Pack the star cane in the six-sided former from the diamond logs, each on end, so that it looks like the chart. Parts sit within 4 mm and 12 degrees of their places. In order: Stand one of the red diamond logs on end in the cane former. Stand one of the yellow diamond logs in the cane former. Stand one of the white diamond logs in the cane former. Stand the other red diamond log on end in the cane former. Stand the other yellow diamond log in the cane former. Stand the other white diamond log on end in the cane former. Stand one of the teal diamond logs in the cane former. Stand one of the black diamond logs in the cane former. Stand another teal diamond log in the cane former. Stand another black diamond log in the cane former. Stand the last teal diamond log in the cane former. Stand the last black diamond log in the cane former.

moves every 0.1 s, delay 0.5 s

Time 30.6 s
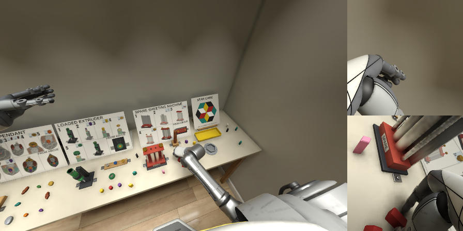C542 R513696351510598520411500546015t515529634i516574636m507546579r489544571e573649257 L392554335572501569569488428103t509510633i525388635m507387635r489387631e355591205

R503500503485500508500
R503500503485501508500i500501500
R503500503485501509500
R504501503485500509500t500499500
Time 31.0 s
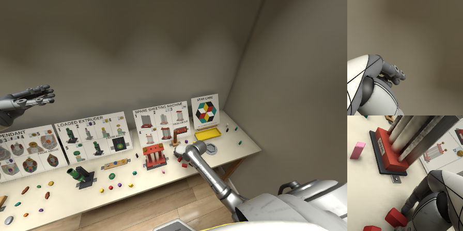C542 R513696351503600505411500546013t515530634i517571635m507547580r489544571e575648263 L392554335572501569569488428103t509510633i525388635m507387635r489387631e355591205

R504501503485500508500
R503502503485500508500
R503502502485500508500t500498501
R503503502485500508500
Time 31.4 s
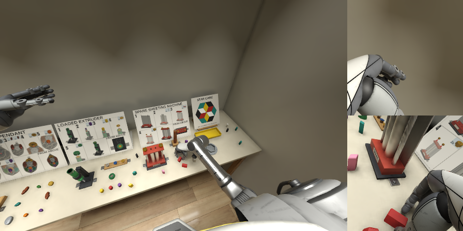C542 R513696352491598483411500546014t515529634i517572635m507547580r489544571e577646272 L392554335572501569569488428103t509510633i525388635m507387635r489387631e355591205

R503503502486501508500
R503503501487501507500
R502503500491500505500t499497500
hold
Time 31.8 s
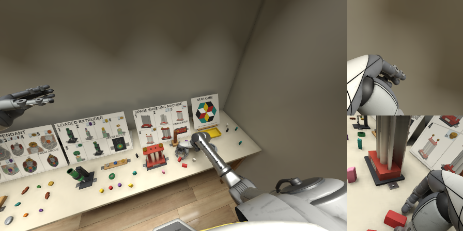C542 R514696352479590462412500547014t515530634i517572635m507547580r489544571e577643281 L392554335572501569569488428103t509510633i525388635m507387635r489387631e355591204

hold
R501501498
hold
R502502498500502500500
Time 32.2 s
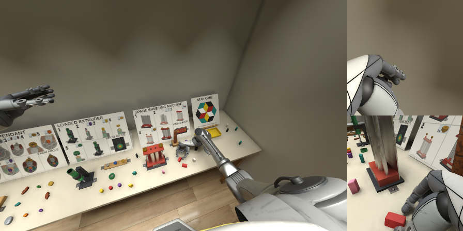C542 R514696353470577444412500547013t515530634i517572635m507547580r489544571e575640289 L392554335572501569569488428103t509510633i525388635m507387635r489387631e355591204

R503502497500506500500t499497501
R503502496500507500500
hold
Rt499496501
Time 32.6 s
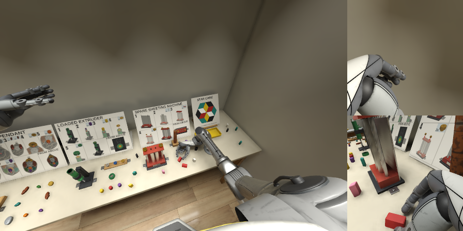C542 R514696353468574441412500547014t515529634i517572635m507547580r489544571e574639291 L392554334572501569569488428103t509510633i525388635m507387635r489387631e355591204

hold
hold
R501502499500500493500t499495501
R500501500499500488500
